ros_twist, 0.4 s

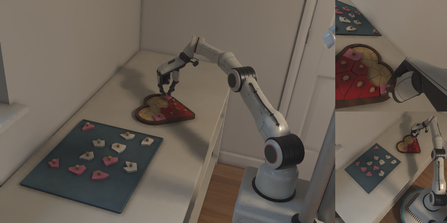R 670 -472 833, 0 2 -100, 92 39 1, 0, tips 21 51 177, 23 82 178, 9 63 92, -15 60 82, -31 59 74. Base. Camera 159 1271 1775, 24 -83 -50, -95 -31 7

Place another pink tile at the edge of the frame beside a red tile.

twist: {linear: {x: -0.003, y: -0.001, z: -0.022}, angular: {x: 0.00, y: 0.00, z: 0.00}}
gripper: {position: 0.000}
thumb: {thumb_x: 0.000, thumb_y: 0.000, thumb_z: 0.000}
index: {index_x: 0.000, index_y: 0.000, index_z: 0.000}
middle: {middle_x: 0.000, middle_y: 0.000, middle_z: 0.000}
ring: {ring_x: 0.000, ring_y: 0.000, ring_z: 0.000}
little: {little_x: 0.000, little_y: 0.000, little_z: 0.000}
cmd_vel: {linear: {x: 0.000, y: 0.000}, angular: {z: 0.000}}
